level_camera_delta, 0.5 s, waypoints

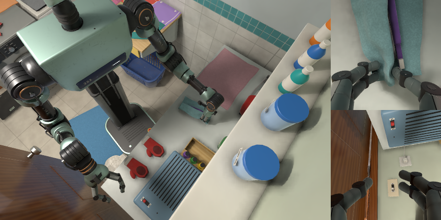R -202 821 -33, 50 64 -58, 76 0 65, 45, tips 0 -32 145, 12 31 146, -12 30 146. L 259 1134 405, 0 100 0, 63 0 77, 21, tips 0 20 145, 12 -18 146, -12 -18 146. Base. Camera 2033, 0 93 37, 100 0 0

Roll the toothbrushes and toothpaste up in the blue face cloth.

R500500500500500500501t500500500i500500500m500501500 L500498500500500500519t500510501i500491501m500492501 B500500500
